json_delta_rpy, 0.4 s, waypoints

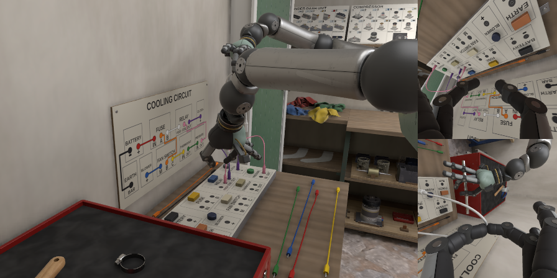R 611 57 440, 3 88 -47, -3 47 88, 0, tips 0 -9 128, 23 77 145, 0 6 131, -23 77 145. L 604 219 226, 28 -47 -83, 77 63 -10, 24, tips 0 21 145, 23 -102 129, 0 -20 147, -23 -100 131. Base. Camera 381 1023 544, 29 -91 -29, -95 -30 1

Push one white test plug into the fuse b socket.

{"right": {"position": {"x": 25.3, "y": -0.5, "z": 14.0}, "rotation": {"roll": 3.6, "pitch": 2.6, "yaw": -5.7}, "thumb": {"thumb_x": 0.0, "thumb_y": 6.8, "thumb_z": -4.5}, "index": {"index_x": 0.0, "index_y": 0.3, "index_z": 0.0}, "middle": {"middle_x": 0.0, "middle_y": -12.2, "middle_z": -8.2}, "ring": {"ring_x": 0.0, "ring_y": 0.4, "ring_z": -0.1}}, "left": {"position": {"x": 8.6, "y": -66.4, "z": -49.4}, "rotation": {"roll": -0.1, "pitch": -0.3, "yaw": 2.5}, "thumb": {"thumb_x": 0.0, "thumb_y": 0.1, "thumb_z": 0.0}, "index": {"index_x": 0.0, "index_y": -0.2, "index_z": -0.1}, "middle": {"middle_x": 0.0, "middle_y": 0.4, "middle_z": 0.0}, "ring": {"ring_x": 0.0, "ring_y": -3.1, "ring_z": -3.0}}}
